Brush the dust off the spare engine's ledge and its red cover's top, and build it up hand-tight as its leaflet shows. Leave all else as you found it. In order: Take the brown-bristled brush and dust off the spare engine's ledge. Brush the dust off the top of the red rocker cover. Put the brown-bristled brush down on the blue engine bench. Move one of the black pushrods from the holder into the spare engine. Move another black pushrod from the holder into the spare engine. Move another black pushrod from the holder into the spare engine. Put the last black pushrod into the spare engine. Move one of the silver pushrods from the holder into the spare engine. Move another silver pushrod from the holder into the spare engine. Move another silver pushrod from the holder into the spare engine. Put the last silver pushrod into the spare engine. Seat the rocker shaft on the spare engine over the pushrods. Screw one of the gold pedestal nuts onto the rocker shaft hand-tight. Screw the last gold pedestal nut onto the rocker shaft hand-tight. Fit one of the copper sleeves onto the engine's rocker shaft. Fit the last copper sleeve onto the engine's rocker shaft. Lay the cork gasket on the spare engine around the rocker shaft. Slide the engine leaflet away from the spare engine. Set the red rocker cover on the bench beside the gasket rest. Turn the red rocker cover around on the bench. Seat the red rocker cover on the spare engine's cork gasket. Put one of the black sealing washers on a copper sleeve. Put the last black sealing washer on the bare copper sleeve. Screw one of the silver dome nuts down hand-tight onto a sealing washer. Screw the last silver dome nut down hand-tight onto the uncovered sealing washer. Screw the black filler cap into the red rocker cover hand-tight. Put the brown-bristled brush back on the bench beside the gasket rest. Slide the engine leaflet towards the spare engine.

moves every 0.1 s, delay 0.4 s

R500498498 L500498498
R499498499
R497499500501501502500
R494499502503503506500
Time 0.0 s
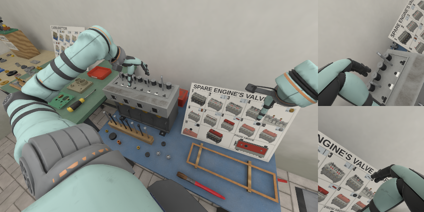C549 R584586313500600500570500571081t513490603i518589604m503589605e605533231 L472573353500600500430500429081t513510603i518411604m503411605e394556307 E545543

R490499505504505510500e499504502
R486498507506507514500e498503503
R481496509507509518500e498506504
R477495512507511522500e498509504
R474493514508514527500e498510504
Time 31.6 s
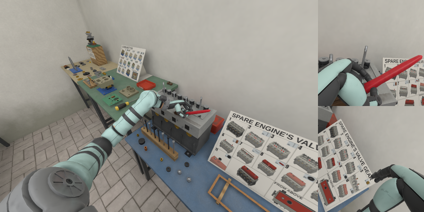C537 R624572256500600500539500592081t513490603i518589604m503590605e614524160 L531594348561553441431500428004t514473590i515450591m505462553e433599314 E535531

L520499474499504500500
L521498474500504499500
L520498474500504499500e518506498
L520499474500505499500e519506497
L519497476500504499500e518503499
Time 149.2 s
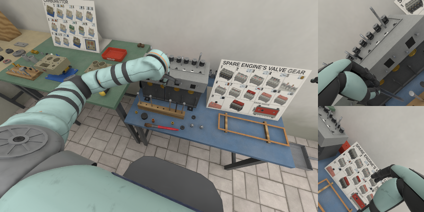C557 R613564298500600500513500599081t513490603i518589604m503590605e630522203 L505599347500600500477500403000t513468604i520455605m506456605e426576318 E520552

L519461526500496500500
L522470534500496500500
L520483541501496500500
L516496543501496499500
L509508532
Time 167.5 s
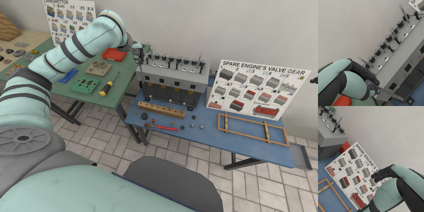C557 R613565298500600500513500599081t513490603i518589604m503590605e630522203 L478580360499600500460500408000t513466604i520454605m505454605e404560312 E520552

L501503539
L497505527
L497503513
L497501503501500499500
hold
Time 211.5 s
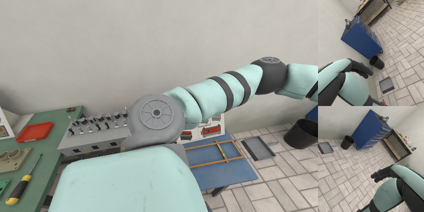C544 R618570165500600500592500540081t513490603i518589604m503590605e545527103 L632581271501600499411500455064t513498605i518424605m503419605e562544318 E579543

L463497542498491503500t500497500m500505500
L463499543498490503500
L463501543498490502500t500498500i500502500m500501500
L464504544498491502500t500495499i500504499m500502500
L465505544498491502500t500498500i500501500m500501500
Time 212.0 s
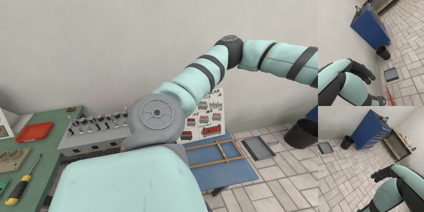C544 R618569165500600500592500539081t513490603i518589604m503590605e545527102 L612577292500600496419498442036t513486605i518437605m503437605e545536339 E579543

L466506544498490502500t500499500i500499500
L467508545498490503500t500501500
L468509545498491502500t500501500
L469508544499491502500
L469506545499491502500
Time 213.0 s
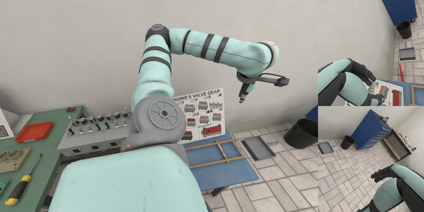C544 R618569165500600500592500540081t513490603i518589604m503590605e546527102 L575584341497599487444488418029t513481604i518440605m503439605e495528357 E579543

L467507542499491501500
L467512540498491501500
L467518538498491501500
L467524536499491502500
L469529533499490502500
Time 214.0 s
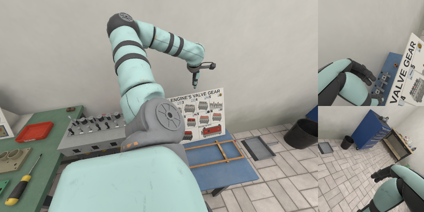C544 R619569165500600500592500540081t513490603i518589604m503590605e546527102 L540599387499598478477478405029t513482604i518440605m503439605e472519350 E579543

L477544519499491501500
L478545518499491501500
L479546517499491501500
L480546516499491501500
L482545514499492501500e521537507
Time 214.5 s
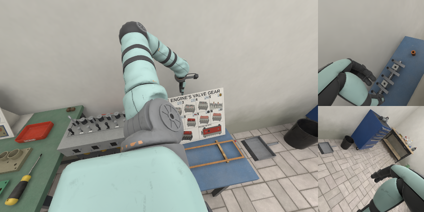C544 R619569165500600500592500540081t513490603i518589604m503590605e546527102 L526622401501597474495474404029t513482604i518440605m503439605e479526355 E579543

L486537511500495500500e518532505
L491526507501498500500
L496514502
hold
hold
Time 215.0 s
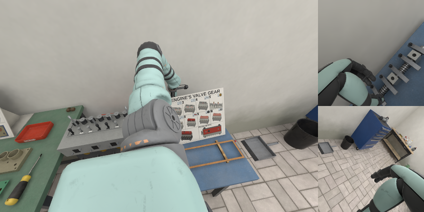C544 R619569165500600500592500540081t513490603i518589604m503590605e546527102 L514648410504596471511470405030t513482604i518440605m503439605e489543360 E579543

hold
hold
hold
L501499499
L502499498
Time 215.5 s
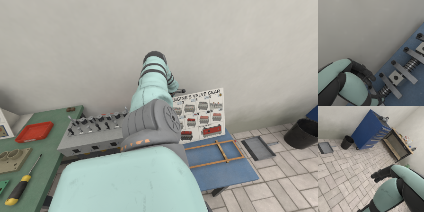C544 R619569165500600500592500540081t513490603i518589604m503590605e546527102 L512655412504596471513471405030t513482604i518440605m503439605e492550360 E579543

hold
hold
L498508498
L496518497
L497517497500499500500
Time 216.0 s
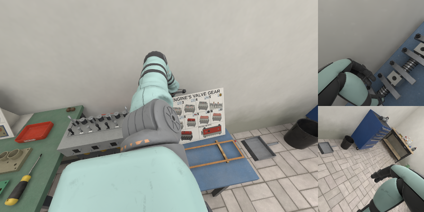C544 R619569165500600500592500540081t513490603i518589604m503590605e546527102 L513656412504596471513471405030t513482604i518440605m503439605e492550360 E579543

L499514496
L500512495500500500500
L499510496t500497500i500502500m500502500
L499506497m500501500
L500502498t500495500i500503500m500501500
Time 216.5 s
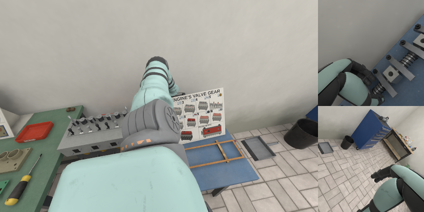C544 R619569165500600500592500540081t513490603i518589604m503590605e546527102 L512663411504596471514471405030t513482604i518440605m503439605e494555360 E579543

L500501498t500495499i500503500m500502500
L500502498t500497500i500504500m500505500
L500502499t500497500i500505500
L499501499i500505500m500505500
L499501498t500497500i500505500m500505500
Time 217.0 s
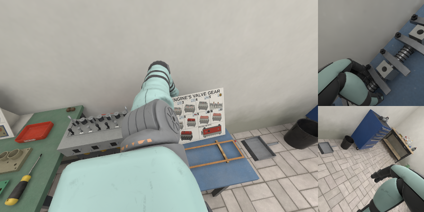C544 R619569165500600500592500540081t513490603i518589604m503590605e546527102 L512667409504596471514471405024t513478604i518442605m503441605e495559360 E579543

L500501498t500497500i500505500m500505500
L500501499t500497500i500504500m500499500
L499501499t500497500i500503500m500498500
Lt500499500i500501500m500501500
Lt500497499i500503499m500504499
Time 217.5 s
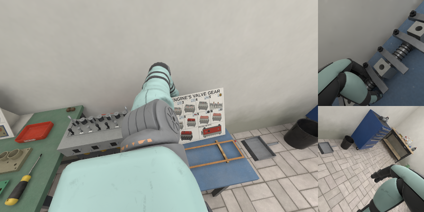C544 R619569165500600500592500540081t513490603i518589604m503590605e546527102 L512669409504596471514471405013t513474604i518449605m503448605e495561359 E579543

Lt500497499
Lt500497499i500503499
Lm500502500
hold
Lt500499500
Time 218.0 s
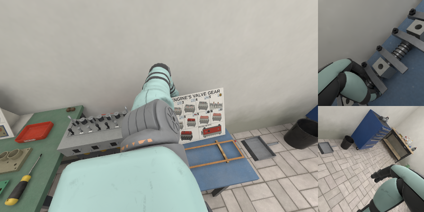C544 R619569165500600500592500540081t513490603i518589604m503590605e546527102 L512670409504596471514471405006t513470604i518453605m504449605e496562359 E579543

Lt500499500
Li500501500
Lt500499500i500502500m500501500
hold
Lt500499500m500502500
Lt500499500
Lt500499500i500503499
Lt500499500
Lm500501500
Lt500499500
hold
hold
Li500503499m500501499
hold
Lt500499499
Lm500501500
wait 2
Lt500496499i499505498
Lt501485494i499512495m500505498
Lt503475486i498520490m500509495
L500497499t504472483i498522488m500510495
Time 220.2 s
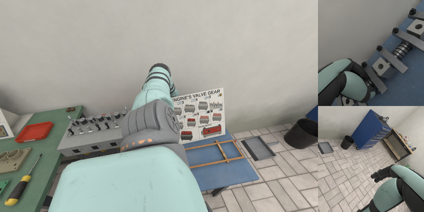C544 R619569165500600500592500540081t513490603i518589604m503590605e546527102 L512670409504596471514471405000t514465603i518455605m504454604e495562359 E579543

L500491499t504477486i497519489m500506497
L499485499t505475484i498522487
L499481500
L500479500t505474484i498523487
L499476499
L499478499
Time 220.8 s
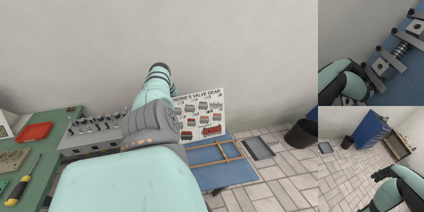C544 R619569165500600499592500540081t513490603i518589604m503590605e546527101 L512669408504595470514470406000t513462601i518456604m503460602e495561359 E579543

L499486499
hold
hold
hold
hold
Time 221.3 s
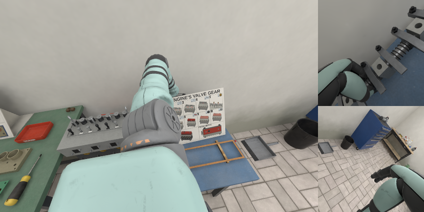C544 R619569165500600500592500539081t513490603i518589604m503590605e546527101 L512661408504596471514470405000t512461601i518456604m503459602e493553359 E579543

hold
L499493499
hold
L499493499
Lt506474484i498524486m501503499
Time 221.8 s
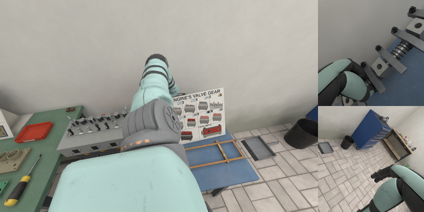C544 R619569165500600500592500540081t513490603i518589604m503590605e546527101 L512661408504595471514470406000t512461601i518456604m503459602e493552359 E579543

hold
L499494499
L500486499
L501473498
L503459496m499505497
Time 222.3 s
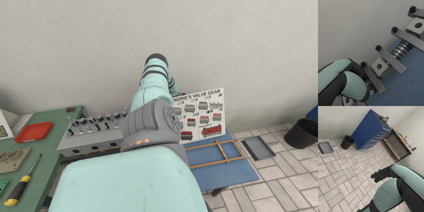C544 R619569165500600500592500540081t513490603i518589604m503590605e546527101 L512661408504595471514470406000t513461601i518456604m504459603e493552359 E579543

L506448494
L509443491
L510440489
L510440488i498525486m501503499
L509442487
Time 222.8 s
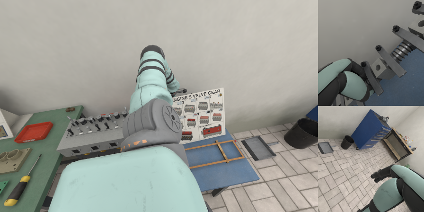C544 R619569165500600499592500540081t513490603i518589604m503590605e546527101 L513649407504596471514471405000t512461601i518456604m504459603e490544359 E579543

L509443486
L510443486
L510443486e481487489
L509443486e482491490
L509443486i498526484e486492491
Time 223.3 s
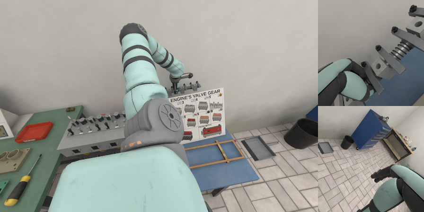C544 R619569165500600500592500540081t513490603i518589604m503590605e546527101 L519620402504596471514471405000t513461601i518456605m504459603e478525354 E579543

L510444486
L508450487
L506460490
L504474493
L501486496
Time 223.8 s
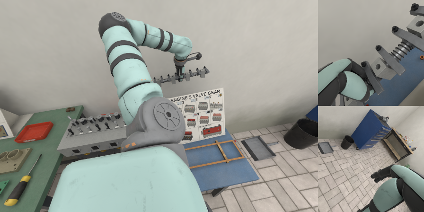C544 R619569165500600500592500539081t513490603i518589604m503590605e546527101 L524592395504596471514471405000t512461601i518456605m504459603e467517347 E579543

hold
L499494499
hold
R498496497 L499491498e502495500
R498489497e500496499 L499484498e505479496
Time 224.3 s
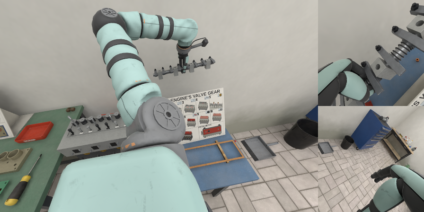C544 R619569165500600500592500540081t513490603i518589604m503590605e546527101 L527579392504596471514471405000t512461601i518456605m504459603e464515344 E579543

R498481497e501491499 L498476498e507466494
R498476497e502487500 L498473497e507464495
R499474497e503487500 L498471498t507475485m500504498e507466496
R499477498e503488500 L499473498e507469496
R500483499e503489500 L500477499e507472497
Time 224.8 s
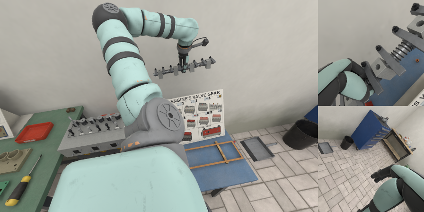C544 R619568165500600499592500540081t513490603i518589604m503590605e547529101 L528578392504595471514470406000t512461601i518456605m504459603e466513344 E579543

R501490498e503491500 L500484499e507477499
R500497498e502497500 L500491498e506487500
L500495498e503496500
hold
hold
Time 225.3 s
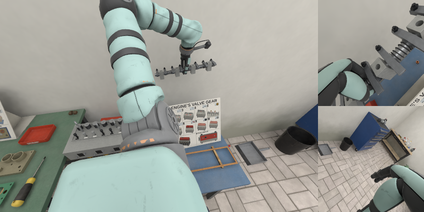C544 R624568166500600500592500539081t513490603i518589604m503590605e553533102 L533579393504595470514470406000t513461601i518456605m504459603e475507342 E579543

hold
B499499502
B497497509
B494494520
B491490532
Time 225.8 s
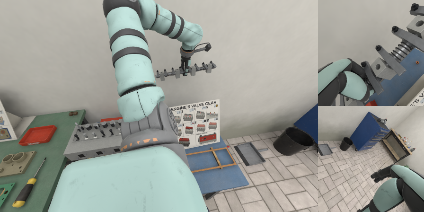C544 R625570166500600500592500539081t513490603i518589604m503590605e553534102 L534581393504595470514470406000t513461601i518456605m504459603e477506342 E579543

L496492496t508474484i498526484 B487487543
B484484552
B483481559
B481479566
B479478571
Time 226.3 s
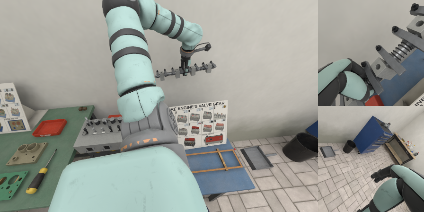C544 R624570166500600499592500539081t513490603i518589604m503590605e550534101 L533581393504595470514470406000t513461601i518456605m504459603e478505342 E579543

B479477574
B478476576
B478476576
B479476573
B480478569
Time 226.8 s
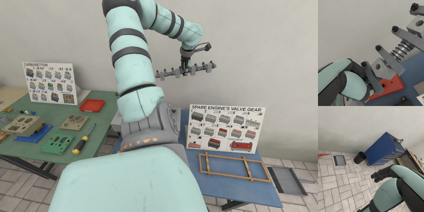C544 R625570166500600499592500539081t513490603i518589604m503590605e551534102 L533581393504595470514470406000t513461601i518456605m504459603e481505344 E579543

B481480564
B484482556
B486485548
B489488538
B492492527
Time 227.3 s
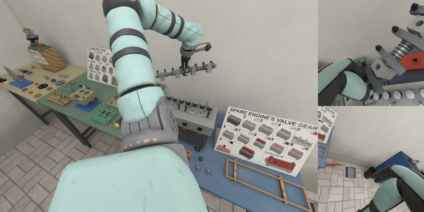C544 R625570166500600500592500539081t513490603i518589604m503590605e552534102 L534580393504595471514470405000t513461601i518456605m504459603e481506344 E579543

B495495516
B498498507
B501502508
B503505518
B504507529
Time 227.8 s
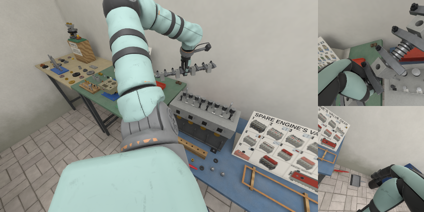C544 R625570166500600500592500539081t513490603i518589604m503590605e554534103 L534580393504595471514470405000t513461601i518456605m504459603e478506344 E579543

B506509540
B507512550
B507514558
B508515565
B509517570
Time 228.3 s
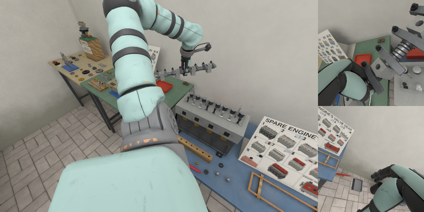C544 R625571166500600500592500539081t513490603i518589604m503590605e551534101 L534581393504596471514470405000t513461601i518456605m504459603e478506343 E579543

B509518574
B509518575
Lt508475484i497527483m500503498 B510517575
B509517574
B508517570
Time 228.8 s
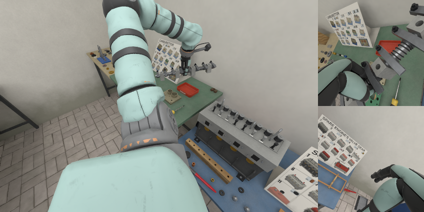C544 R625570166500600500592500539081t513490603i518589604m503590605e549534100 L533581393504595471514470405000t513461601i518456605m504459603e480506342 E579543

B508515564
B508513556
B506511548
B505509538
B504506528
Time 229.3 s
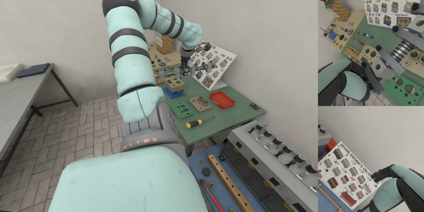C544 R625570166500600499592500539081t513490603i518589604m503590605e549534100 L533581393504595470514470406000t513461601i518456605m504459603e479505342 E579543

B502504516
hold
hold
R499499497
hold
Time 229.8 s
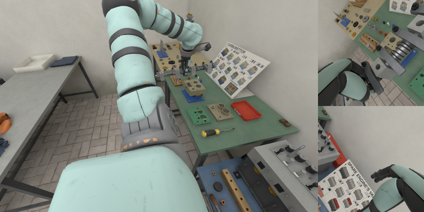C544 R625570166500600499592500539081t513490603i518589604m503590605e552534101 L533581393504595470514470406000t513461601i518456605m504459603e477505341 E579543

hold
Lt509475485m500502500
hold
hold
Lm500503498
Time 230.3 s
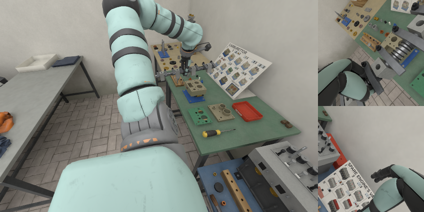C544 R625570166500600500592500539081t513490603i518589604m503590605e553534102 L533580393504595471514470405000t513461601i518456605m504459603e477506343 E579543

hold
E497500
E481502
E453505
E420509
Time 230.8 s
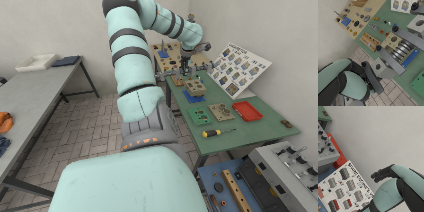C544 R625570166500600500592500539081t513490603i518589604m503590605e553534102 L533581393504595471514470406000t513461602i518456605m504459604e477506342 E579543

E390512
E368515
E356516
E355517
E366515
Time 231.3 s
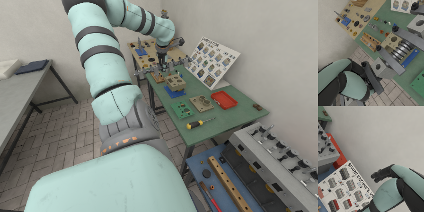C546 R635569196500600500580500559081t513490603i518589604m503590605e580533118 L494580396511595472535470411000t513461602i518456605m504459604e451505334 E566545

E388513
E419509
E453505
hold
hold
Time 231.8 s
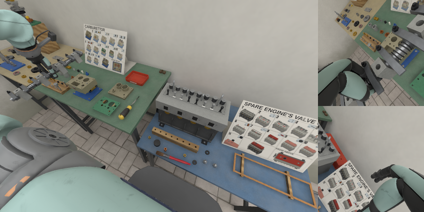C552 R618567299500600500517500598081t513490603i518589604m503590605e633531204 L378577346527595487587470460000t513461602i518456605m504459604e390502271 E522550

hold
hold
hold
Lt509475484i497528482
L503494499500502501500
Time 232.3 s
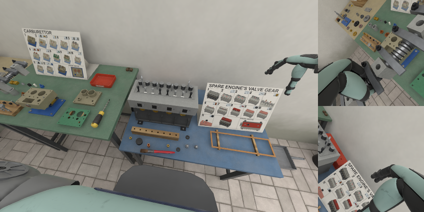C553 R600566323500600500495500600081t513490603i518589604m503590605e635530234 L355577317529595494593470480000t513461602i518456605m504459604e383502246 E509551

L510492505500509501500
L517489510500516500500
L523489513501521500500
L528489514501525500500
L530489513501526500500
L530491512501526500500
L531492510500526500500
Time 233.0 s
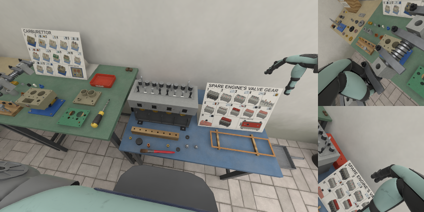C553 R600566323501600500495500600081t513490603i518589604m503590605e635530234 L359576319528595489590470468000t513461602i518456605m504459604e382502246 E509551

L532493507500525500500
L533494505501526500500
L533495504501526500500
L533496502501526500500
L534496500501526500500
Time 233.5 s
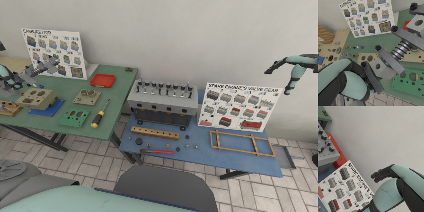C553 R600566323500600500495500600081t513490603i518589604m503590605e635530234 L374573327520595478563470429000t513461602i518456605m504459604e380506247 E509551

L534497499500525499500
L534497498500525499500
L534497497501526500500
L533498497501526500500
L533498497500525499500
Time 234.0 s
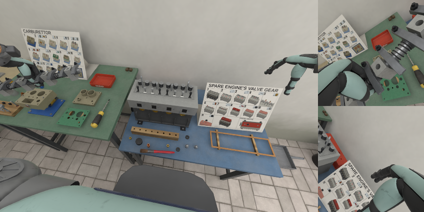C553 R600566323500600500495500600081t513490603i518589604m503590605e635530234 L392574329506596471521471407000t513461602i518456605m504459604e378509248 E509551

L533498496500525499500
L534498496501526499500
L534497497501526500500
L533497497500526500500
L533497497500525499500
